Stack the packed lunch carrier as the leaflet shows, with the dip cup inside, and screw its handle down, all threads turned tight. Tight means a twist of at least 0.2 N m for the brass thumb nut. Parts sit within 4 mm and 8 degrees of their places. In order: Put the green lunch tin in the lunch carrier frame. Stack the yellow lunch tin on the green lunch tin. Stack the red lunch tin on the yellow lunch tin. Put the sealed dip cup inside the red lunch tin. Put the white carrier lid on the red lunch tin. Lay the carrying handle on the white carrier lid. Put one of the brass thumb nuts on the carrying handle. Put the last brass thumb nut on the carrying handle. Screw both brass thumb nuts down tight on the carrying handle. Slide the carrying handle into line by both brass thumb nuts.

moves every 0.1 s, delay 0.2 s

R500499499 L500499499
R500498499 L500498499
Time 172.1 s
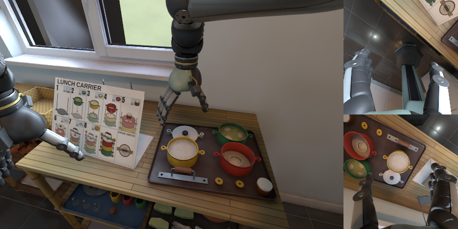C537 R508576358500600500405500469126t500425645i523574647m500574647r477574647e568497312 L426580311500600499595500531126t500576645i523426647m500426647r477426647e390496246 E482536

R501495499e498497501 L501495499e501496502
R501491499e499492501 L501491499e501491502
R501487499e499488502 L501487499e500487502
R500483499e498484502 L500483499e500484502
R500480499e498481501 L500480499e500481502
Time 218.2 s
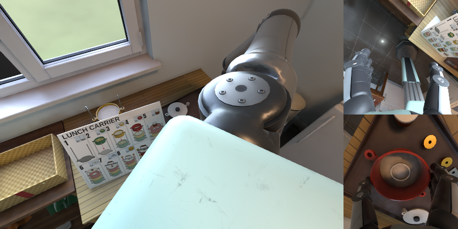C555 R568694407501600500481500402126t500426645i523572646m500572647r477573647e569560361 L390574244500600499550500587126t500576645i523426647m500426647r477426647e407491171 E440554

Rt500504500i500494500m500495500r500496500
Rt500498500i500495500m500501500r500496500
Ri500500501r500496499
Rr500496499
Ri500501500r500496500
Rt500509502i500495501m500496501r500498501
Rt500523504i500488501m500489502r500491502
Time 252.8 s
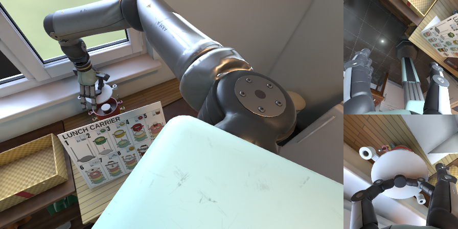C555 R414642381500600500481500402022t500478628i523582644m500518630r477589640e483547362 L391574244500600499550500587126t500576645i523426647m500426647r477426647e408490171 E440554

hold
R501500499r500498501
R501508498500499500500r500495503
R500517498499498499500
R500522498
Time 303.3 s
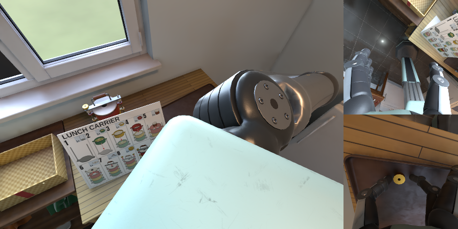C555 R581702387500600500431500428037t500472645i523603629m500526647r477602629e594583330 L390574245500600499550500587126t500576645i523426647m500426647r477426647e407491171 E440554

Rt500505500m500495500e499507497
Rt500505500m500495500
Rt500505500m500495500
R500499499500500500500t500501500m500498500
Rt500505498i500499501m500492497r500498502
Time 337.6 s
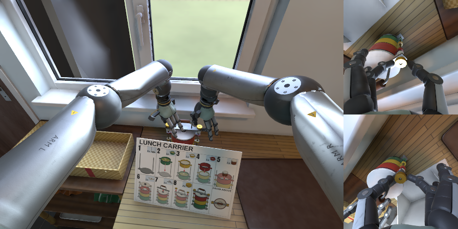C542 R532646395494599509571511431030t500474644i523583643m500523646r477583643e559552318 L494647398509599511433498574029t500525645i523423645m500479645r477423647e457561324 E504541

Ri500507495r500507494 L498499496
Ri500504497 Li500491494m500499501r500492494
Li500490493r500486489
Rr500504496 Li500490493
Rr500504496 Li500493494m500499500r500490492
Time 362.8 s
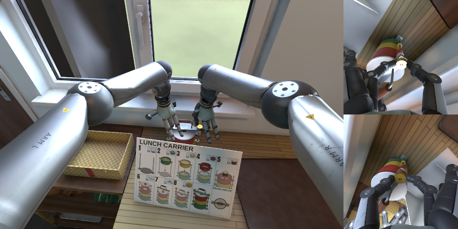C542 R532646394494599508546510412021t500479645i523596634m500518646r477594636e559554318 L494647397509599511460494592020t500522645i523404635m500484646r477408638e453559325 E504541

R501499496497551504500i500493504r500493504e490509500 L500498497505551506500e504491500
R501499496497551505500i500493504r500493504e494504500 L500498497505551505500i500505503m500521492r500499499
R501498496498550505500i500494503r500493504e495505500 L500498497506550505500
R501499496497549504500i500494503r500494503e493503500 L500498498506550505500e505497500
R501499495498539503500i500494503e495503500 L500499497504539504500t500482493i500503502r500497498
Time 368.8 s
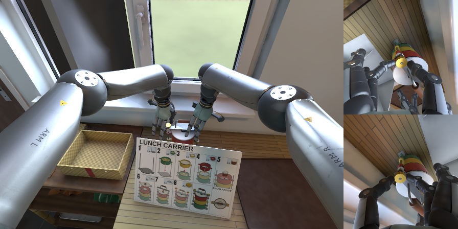C542 R532646395493599509450504414025t500477644i523578645m500520647r477583643e558557318 L494647397510599511555485582025t500524645i523419643m500481646r477418644e451552325 E504541

R501499497503450496500 L499499498495451495500t500503500
R501499497503450496500e498499501 L500499497495451494500t500501500i500495497m500497500r500495497
R502498498503451496500i500510495m500502500r500508495e495504500 L499500497495451494500t500499500i500488493r500492495
R501499498503451496500e495505500 L499499497495451495500i500484490r500485489
R500499498503454496500i500515491m500502500r500509494 L499499497495454495500i500486490m500498501r500487491e512507498
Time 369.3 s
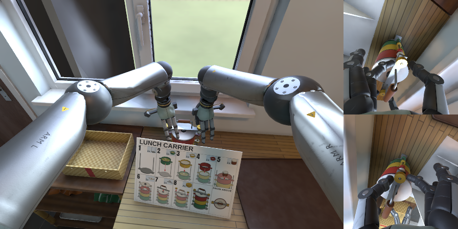C542 R532646394494599508534510406028t500475644i523578645m500521647r477583643e559552318 L494647397510599511473492596030t500527645i523418643m500479646r477417644e452559325 E504541

R500500497502471497500i500514491r500509493 L500499497497472497500i500491493r500490492
Rt500499501i500513491r500510493 Li500494495r500493494
Rr500509493 L500499496500499500500r500496496
Ri500505496r500506495 Lr500496496
Rr500503497 Lr500496496
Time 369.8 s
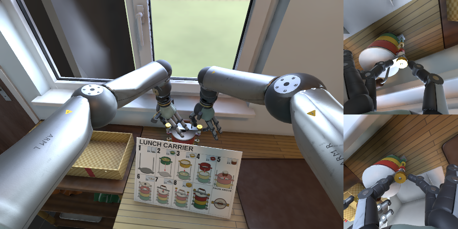C542 R532646394494599509583509445031t500475645i523599633m500524647r477597633e559550318 L494647397509599510421501562032t500526645i523399630m500476647r477403634e455561325 E504541

Rr500502498
hold
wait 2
R501498498500499500500t500502500m500498500 L498499496500499500500t500498500m500502500r500494495
Rt500506500m500494500 L498499496500498500500t500495500m500505500
L498499496t500495500m500505500
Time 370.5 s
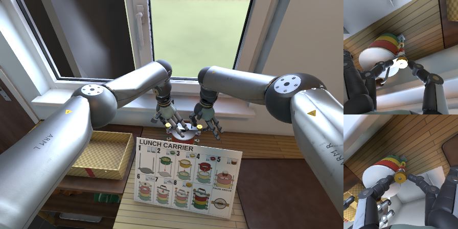C542 R532646394494599509583510445032t500474645i523602630m500524647r477602629e559550318 L494647397509599510421501562032t500526645i523398629m500476647r477403634e455561325 E504541

Rt500506500m500494500 Lt500495500m500505500
Rt500502499m500499499 Lt500500499m500505500
R501500497500504501500t500507497i500499501m500490496r500498502 L500499496501504500500t500497499m500505499
R501500497499522502500t500513495i500496503m500481492r500494505 L499499496502522502500t500491497i500503503m500514495r500503502
R500499497498540503500t500517493i500493506m500475489 L499499497504540505500t500484495i500506505m500521491r500506505
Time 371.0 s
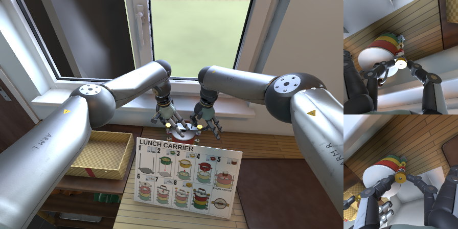C542 R533646394494599509583510445024t500478645i523602630m500520647r477602629e559550318 L494647397509599511421501561024t500523645i523398629m500481647r477397629e454561325 E504541

R500499497497548504500i500494505m500477490r500494505 L499498497505548505500t500482494i500506505m500522490r500506505
R500499497497550505500i500494505r500494505 L499498497505549505500t500482493i500506505m500522490r500506505e500488500
R500499497497550504500i500493505r500493505 L499498496505549505500i500506505r500506505
R501499496497549504500i500494504r500493505 L500498496505548506500i500506505r500507505
R501499496498549504500i500496503r500494504 L500498497506548506500t500483494i500506504r500507505
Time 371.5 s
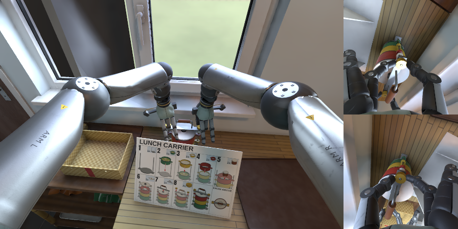C542 R533646394494599508519509402021t500479644i523594636m500518646r477595636e559555318 L494647397510599510487491599020t500521645i523404635m500483646r477404635e451556325 E504541

R501499496498549504500i500496503r500494504e493507501 L500498497506549505500
R500499496497549505500e491504500 L500499497505549505500i500503502r500504503
R500499496497546504500i500499500e492503500 L499499497505545505500i500504502e507501500
R500499496498529502500 L500499497503528503500r500501500
L500500497i500503502r500499499
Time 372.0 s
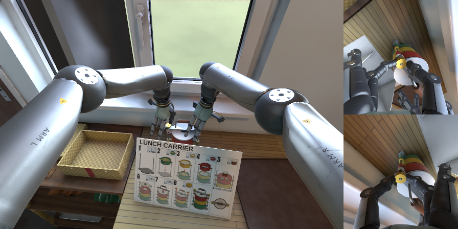C542 R532646395493599508432502426020t500480644i523588641m500518646r477586642e557559318 L494647397510599511571486569020t500521645i523411640m500483646r477412641e451550325 E504541

Li500504502
hold
hold
Li500502501
R500499494 Li500503501
R500498494
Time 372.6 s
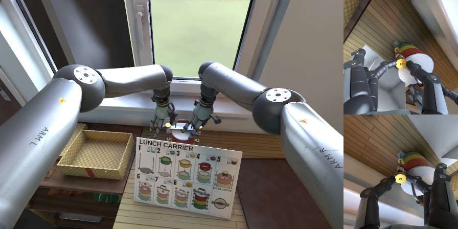C542 R532646395494599508421500439020t500480644i523584643m500518646r477585642e555559318 L493647397510599511582486556020t500521645i523418644m500483646r477416643e450550325 E504541

R500498494500500501500
Li500502501
hold
hold
R500499495t500508498i500503499m500488496 Lt500491497i500500499m500511496r500498499
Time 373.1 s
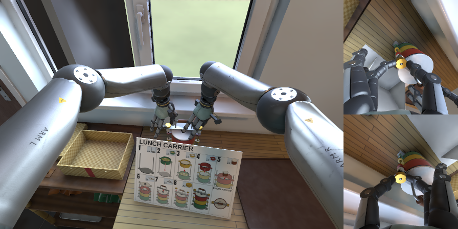C542 R532646394493599508421500438020t500480644i523584643m500518646r477585642e558558318 L493647396510599511582486556020t500521645i523421645m500483646r477416643e450549325 E504541

R500499495500496500500t500501500i500501500m500499500 L499500497500496500500t500499500i500499499m500501500r500499500
R500499495501479498500t500499500m500501500 L499500497498479498500t500501500m500499500
R500499495503461496500i500498501 L500500497496461496500i500499500
R500499496503453496500t500499499i500499500m500501499 L499500497495453495500t500501500r500501500
R500499497503451496500i500501500m500502500r500501499 L499500498495452494500i500498500m500499500r500499500
R498499498503450496500t500498499i500504498m500504500r500503498 L498500498495451494500t500503500i500496498m500495500r500498499
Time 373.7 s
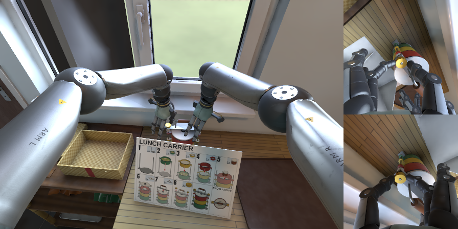C542 R532646394494599508444504417024t500477645i523584643m500519647r477585642e559557318 L494647397510599511560485578024t500523645i523421644m500481646r477415643e450552325 E504541

R500499497503451496500t500498500i500504498 L498499497495452495500r500499500
R500499497503451496500i500501499 L499499497495452495500r500498499
R502498498504451496500i500501500e497500499 L501499497495452495500i500491495r500492495
R501499498503451496500i500505497r500505497e495505502 L501499497495452495500t500500499i500487492r500489492
R502500498503455496500t500500501i500510493m500501500r500510493e496506501 L500499498496455495500i500487491r500492494
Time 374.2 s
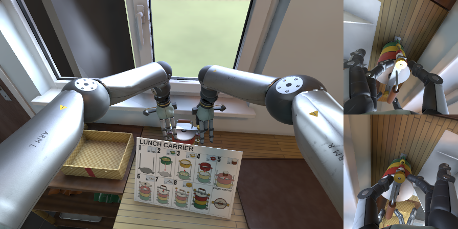C542 R533646394494599508524509403030t500475644i523587641m500522646r477587641e560551317 L494647397510599511482491598031t500526645i523418643m500477646r477414642e451558325 E504541

R500500497502471497500i500507495r500509493 L499500497498472497500t500499500i500488491r500490492
Ri500506495 L498499497499490499500r500491493
Ri500505496r500504497 Li500495496
Li500497497
Rr500505496 Lr500497497
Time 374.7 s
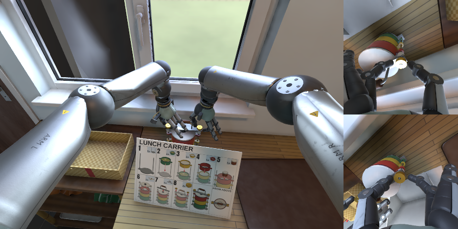C542 R533646394494599509583510445032t500474645i523595636m500524646r477594636e560551318 L494648397509599511422500562032t500526645i523401632m500476646r477403634e453562325 E504541

R500499498i500504496r500504496 Li500498499
R500499498i500504496r500504496 Li500499500
hold
Rr500502498
hold
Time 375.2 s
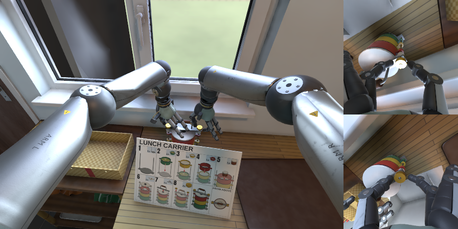C542 R533646394494599509582510444031t500475645i523598633m500524646r477598633e560551318 L494647397509599511422501563031t500525645i523397628m500476646r477398629e454561325 E504541

R500499498
R500499499
hold
hold
R501499499500499500500t500501500r500507494 L500499496500499500500t500499500
R501500499t500505500m500496500 L500499495500498500500t500495500m500504500
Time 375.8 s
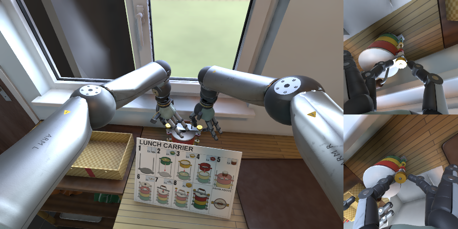C542 R533646394494599509582510444031t500475645i523598633m500524646r477596635e559552318 L494647397509599511422500563031t500525645i523398629m500476646r477398629e454561325 E504541

Rt500506500 Lt500494500
Rm500495500 Lm500504500
Rt500501500m500495500 L500499497500501500500t500500499m500504500
R500499497500504500500t500503499m500496499 L500499496501505500500m500505500
R501499497499521502500t500509496i500502498m500487495r500499501 L500499496503522502500t500495499m500505499
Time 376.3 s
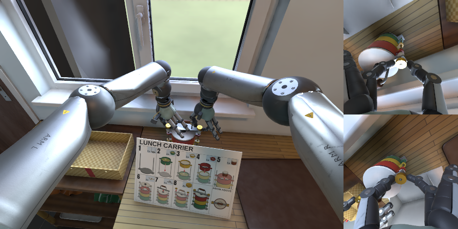C542 R533647395494599508583510445025t500478645i523598633m500521647r477601631e559552318 L494647397509599511421500561025t500522646i523398629m500480646r477398629e453561325 E504541

R500499497498539504500t500516494i500499501m500479491r500496504 L499499497504540504500t500487496i500503502m500512495r500505504
R500499497497548504500t500517493i500496503m500477490r500493506 L499499497505549506500t500481494i500506505m500519492r500506505
R500499497497549504500t500516494i500495504r500492506 L500498497505551506500t500481493i500506505m500521491r500506505e504488500
R500498497497548504500i500495504r500494505 L500498496505551506500i500506505m500521491r500506505
R500498496497549504500i500495504r500494504 L500498496505551506500i500506505r500506505
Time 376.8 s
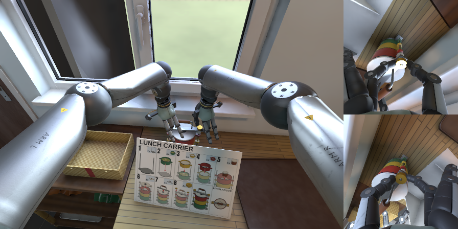C542 R533647395494599508546510412021t500481644i523596635m500519646r477598634e558556318 L494648396509599511462493592021t500521645i523401632m500483646r477401632e451559325 E504541

R500499496498549504500m500477490r500494504e493507500 L500498497505551505500i500507505r500507505
R500499496498548504500e496503499 L500498497506551505500i500506504r500507504
R499498496498548505500r500495503e495504500 L500498497506551506500r500507504
R499498496498545504500e494503501 L500499497505546505500i500504502r500507504e505499498
R500499496498528503500e494502500 L500499497503529503500i500504502r500507504
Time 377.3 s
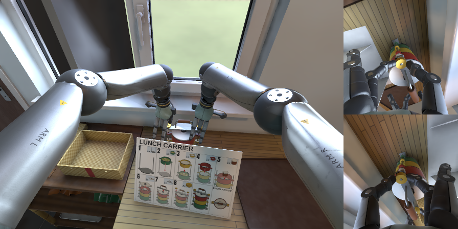C542 R533646395494599508466506406020t500481644i523589640m500519646r477589640e556559318 L494647396510599511546486587020t500521645i523409638m500483646r477409638e450551325 E504541

R499499496499510501500r500497501e492502499 L499500497i500505502r500507503
Rt500512496m500480492 L499500497500501500500i500505503r500505502
Rt500511496i500501499m500482493r500497501 Li500505503m500522490r500504502
Rt500509497m500486495r500498501 Lt500488496i500504502m500517493r500501501
R500499496500499500500t500503499i500501500m500495499r500500501 Lt500496499i500500499m500506498r500499500
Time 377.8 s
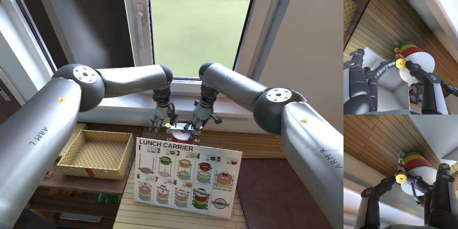C542 R532646395494599508423500436020t500481644i523587641m500519646r477583643e556559318 L494647396510599511586486549020t500520645i523417643m500482646r477421644e450549325 E504541

R500499496501495500500t500499500i500502499m500501500r500502499 L500500498499495500500t500501500i500497498m500499500
R499499496502479498500r500501499 L500500497498477498500r500499499
R500499496502462497500 L500500497496459496500t500501500
R500499496502454496500t500499500m500501500 L498500498495450494500t500501500m500500499
R500499497503452496500t500498500m500503500 L498500498495448494500t500503500m500498500
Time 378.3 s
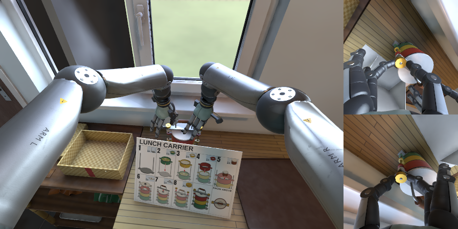C542 R532646395494599509432502426024t500479645i523587641m500521647r477583643e557558318 L494647396510599511578485561023t500521645i523417643m500480646r477421645e450550325 E504541

R500499497503452496500 L499500498495449494500t500504500m500497500
R501499497503452496500t500498499m500501499 L500499497495449494500
R501499497503453496500i500502499r500503499e496497500 L500499497494449494500i500494497m500498500r500493497
R501498497504452496500t500498500i500507495m500501500r500510494e498502499 L499499498494448494500i500488493r500486492
R501499498503452496500i500506496m500501501r500513492e496506501 L500500497495450495500i500487491m500499500r500484490
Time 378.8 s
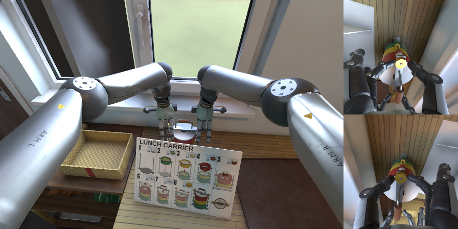C542 R532646394494599508516509402029t500477645i523588641m500523646r477583643e558552318 L494647396510599511493489599029t500525645i523417643m500478646r477420644e450557325 E504541

R502500498503456496500i500510492r500513491e495506500 L500500497495453495500i500489492r500487491e510507498
R500499498502473497500i500507495r500510492 L499499497497471497500i500492493r500490492
R500498498501490499500r500506495 L499496498i500494495r500493495
Ri500504497r500504496 L499500496500499500500
Ri500505495 Lr500498498
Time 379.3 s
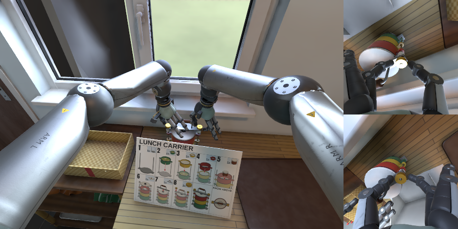C542 R533646395494599509581510442031t500475645i523595636m500524647r477598633e559552317 L494647397509599511421501561032t500526645i523401632m500477646r477402633e453560325 E504541

Ri500505495 L499499497500500500500i500499499
hold
Lr500499499
hold
Ri500504496
hold
L499499496
L499498495
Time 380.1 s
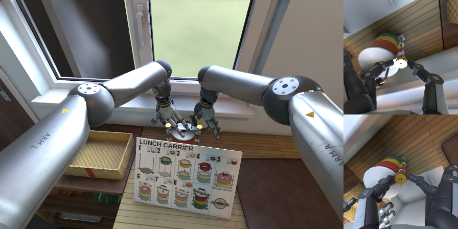C542 R533646395494599509582510443031t500475645i523598633m500524647r477602629e559552318 L494647397509599511420501560032t500526645i523398629m500477646r477398629e453560325 E504541

Ri500504496 L498498495
hold
L500499496
hold
Rt500501500i500505495m500499500 Lt500499500
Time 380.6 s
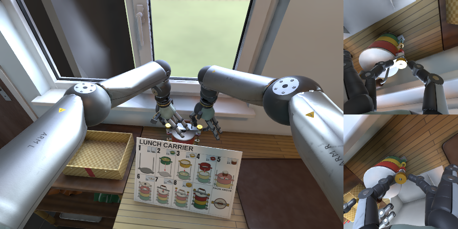C542 R533646395494599509582510443031t500475645i523598633m500524647r477602629e559552318 L494647396509599511420501560032t500526645i523398629m500477646r477398629e451560325 E504541

R500499496t500504500m500495500 L499500497500499500500t500495500m500504500
R500499495500499500500 L499501498500498500500
Rt500504500m500495500 Lt500495500m500504500
Rt500499500m500495500 Lt500498500m500504500
Rt500501499m500497499 Lt500501500m500504500
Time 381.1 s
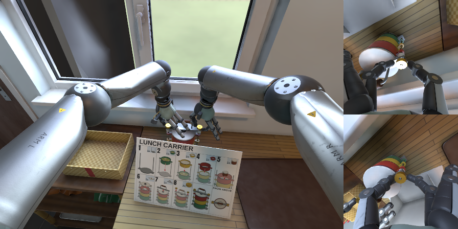C542 R533646394494599509582510444026t500477645i523598633m500521647r477602629e560551318 L494647396509599511419501559026t500523645i523398629m500479646r477398629e451560325 E504541

R500499497500502500500t500508498i500503498m500489496r500498502 L500499497500502500500t500497499m500503499
R500499497499518502500t500515495i500499500m500481492r500495504 L500499497502519502500t500490497i500504503m500511496r500503503
R500499498498537503500t500517494i500496503m500477490r500494505 L500499497504540504500t500484494i500506505m500519492r500505504
R501499498497548504500i500494505r500494505 L499499496505551506500t500482493i500506505m500521490r500506505
R501499497497549504500t500516494i500493505r500494505 L500499496506552506500i500506505m500521491r500506505
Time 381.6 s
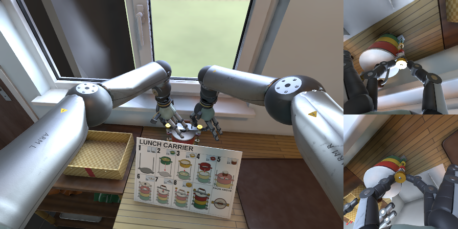C542 R532646394494599508576510435022t500478645i523599633m500518646r477601631e560552318 L494647396509599511426500567022t500522645i523398630m500482646r477398629e451560325 E504541

R501499497497549504500i500493505m500477490r500493505 L501498497506552506500i500506505r500506505
R501499496497550504500i500494504r500493504 L501498497505553506500i500507505r500507505
R502499496498550504500i500494504r500493504e493510500 L502498497505553506500i500507504r500507504
R502499495498549504500r500493504e496506500 L502498496506553505500t500482493i500507504r500507504
R501499495497549504500r500493504e494501500 L502498496506553505500i500507504r500507504
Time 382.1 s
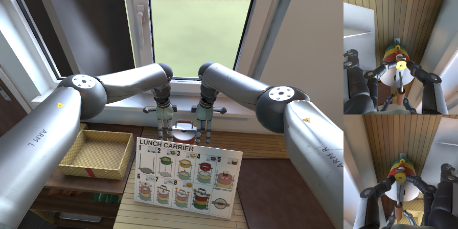C542 R532646394494600508493507401020t500479644i523589640m500517646r477591638e557558318 L494647396509599511515488598020t500521645i523408637m500484645r477407637e450555325 E504541

R500499496497549505500e493501501 L501499497505552506500i500507504r500507504
R500499496498533503500r500494503 L500500497503535504500i500507504r500507504e509501499
R501500495 L501499496502514501500r500507503
R500499495500502500500r500496502 L500500496
L500500496500500500500
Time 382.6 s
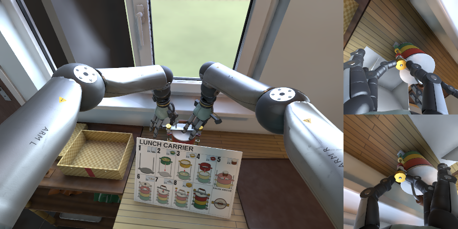C542 R532646394494599508421500438020t500479644i523585642m500517646r477582643e557559318 L494647396510599511587486548019t500520644i523418643m500483645r477417643e450549325 E504541

hold
Rt500513495m500481492 Lt500487495i500501500m500518493
Rt500505498m500492497 Lt500495499m500508498
R500499495500497500500t500499500m500500501r500501500 L500501496499497500500t500501500i500499500m500501500
R500499495501482499500m500501500 L500501496497480498500t500501500i500499500m500500499
R500499495502463497500 L500501495496460496500t500501500m500500499
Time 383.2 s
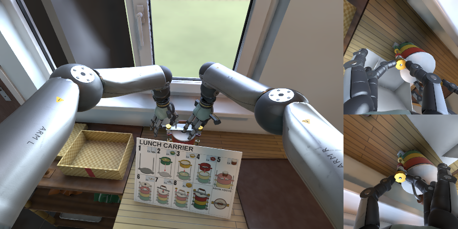C542 R532646394494599508420500440020t500479644i523585642m500517646r477578645e557559318 L494647396511599511588485546019t500520644i523422645m500483646r477422645e449549325 E504541

R501499496503452496500t500500499m500501499 L500501496495448495500t500501500m500500499
R500499497503450496500t500498500m500502500 L499500498494446494500t500502500i500499499m500498500r500498499
R500499497503449496500t500498500m500503500 L499500498494445494500t500503500m500497500
R500499497503450496500t500498500 L499500498495447494500
R501498497504450496500e499496499 L500500497495447494500t500501500i500498499m500499500r500498499
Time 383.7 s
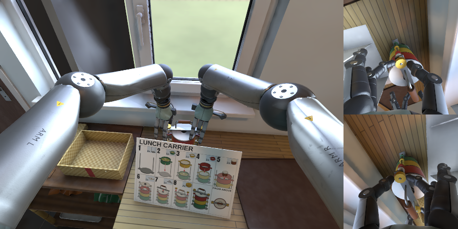C542 R532646394494599508474506404026t500476644i523585642m500520646r477579645e558555318 L494647396510599511535486593025t500523645i523421645m500480646r477422645e449555325 E504541

R501499498504450496500i500507495m500502500r500509495 L499499498494447494500i500490494m500499500r500490495
R501500498503450495500i500512491r500514492e495503500 L500499497494446494500i500485491r500487493
R501500497503451495500i500513490m500502500r500514492e495507500 L500500497495447494500t500501500i500485490m500499501r500484491e506511499
R501498498502467497500i500511492r500513491 L499499498497465496500i500490493r500488492
R500497498501487499500i500507494r500510492 L499497498499487499500i500492494r500491493
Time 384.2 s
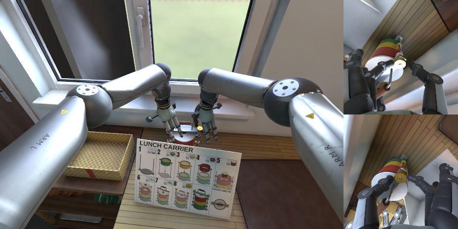C542 R533648394494599508556510418030t500475644i523588641m500522646r477583643e559553318 L494649396509599511447496585030t500525645i523415641m500477646r477416642e451562325 E504541

Ri500504496r500507494 Lr500496496
Rr500505496 L500499496500500500500r500493494
Ri500504496 Li500498498
R500500498i500504496 Lm500499500
Lr500498498
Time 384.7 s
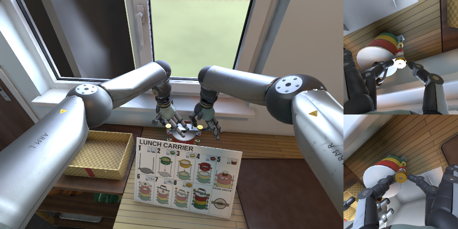C542 R533646394494599509584510446032t500474644i523599632m500524646r477600631e560551318 L494647396509599511417501556031t500526645i523399631m500477647r477403634e452561325 E504541

hold
Rm500499500 Lt500499500m500501500
R501499497t500503500m500496500 L500499496500499500500t500496500m500505500
R502499498500499500500t500504500m500495500 L501499496500498500500t500495500
R502499498 Lm500505500
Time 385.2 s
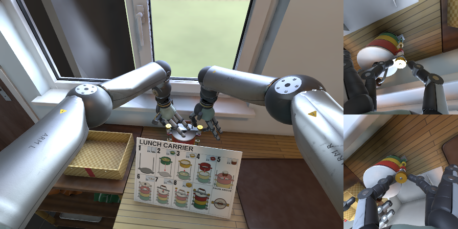C542 R533646394494599509584510446031t500474644i523598633m500524646r477602630e560551318 L494647396509599511417501556031t500525645i523398629m500476647r477397629e452561325 E504541

R501500497500500500500t500504500m500495500 Lt500498500m500505500
Rt500499500m500495500 L499499497500501500500t500499500m500501500
R501499497500502500500t500504499i500504497m500493498 L499499497500502500500t500494498i500502501m500509497r500502501
R500499498499517502500t500510497i500501499m500485494r500497503 L499499497502519502500t500488496i500506505m500518493r500506505
R500499498498535503500t500517494i500497502m500478490r500493505 L499499497504540504500t500483494i500506505m500525489r500506505
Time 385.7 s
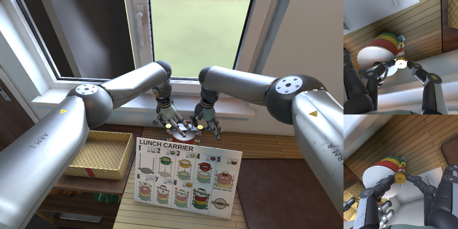C542 R533646394494599509584510446024t500477645i523598633m500519647r477602630e560551318 L494647396509599511417502555024t500523645i523398629m500480647r477397629e452561325 E504541

R500499497498545504500i500493505r500492506 L499499497505550505500i500506505m500523490r500506505
R500499497497547504500t500516494i500494505m500478490r500494505 L499499497506552506500t500483494i500506505m500523490r500506505
R500499497497547504500i500493505m500477490r500493505 L499499497506552506500i500507505r500507505
R500499497497546504500i500493504 L499498497506552506500i500507504r500507504
R500499497497547504500i500494504r500493504 L499498497506553506500i500507504m500522491r500507504
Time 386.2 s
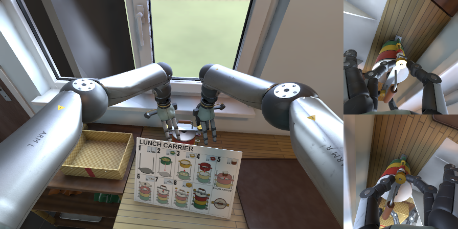C542 R533646394494599508528509405020t500479644i523594636m500517646r477595636e559555318 L494647395509599511480491598020t500522645i523406636m500483646r477406636e450558325 E504541

R500499497498547504500i500493504r500493504e492507501 L499499498505552506500i500507504r500507504e505488498
R500499497498546504500i500493504r500493504e497503500 L499500498505552506500i500507504r500507504
R501499497497545504500i500495502r500493504e493502500 L499500498505551506500i500507504r500507504
R501499497498531502500i500497502 L499500498504534504500i500507503r500507503e505501499
Ri500497501 L499500498502514501500
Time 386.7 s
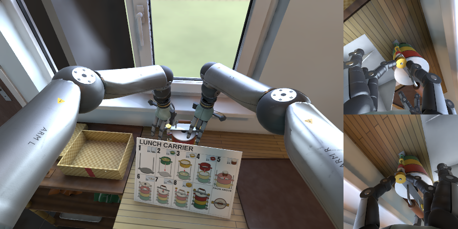C542 R533646394493599508444503418020t500480644i523583643m500517646r477584643e558559318 L494647395510599511572485568020t500521645i523417642m500483646r477417642e450550325 E504541

R500499496500502500500
R500499496
Rt500512496i500498501m500479491r500499500 Lt500486495m500519492
Rt500505498i500500501m500491497 Lt500494498m500508497
R500499496500498500500t500499500i500501500m500500501r500501500 L499500498500497500500t500501500m500500501
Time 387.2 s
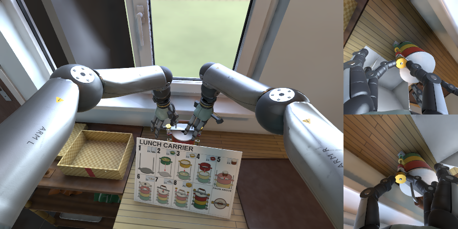C542 R533646394494599508429501430020t500480644i523579644m500518646r477580644e557559318 L494647395511599511585485550020t500521645i523423645m500483646r477423645e449549325 E504541

R500499497501481499500m500501500r500501500 L500500498498482499500m500499500
R500499497503459497500 L500500498496463496500t500501500
R501499496504447496500t500499500m500500499 L500500498495453495500m500500499
R501499496503445495500t500498500m500501499 L499500498495451495500t500502500i500498499m500498500r500498499
R501499497503445495500t500497500m500503500 L500499497495450494500t500504500m500496500
